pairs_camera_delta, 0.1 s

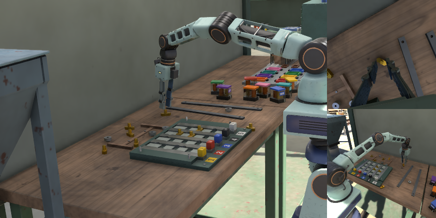R 9 -27 2204, -5 92 38, 66 -26 71, 30. Base. Camera 1539, -6 -96 -28

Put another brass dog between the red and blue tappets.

position x=+0 y=+0 z=-1 rotation rx=+0.2 ry=+0.0 rz=+0.2
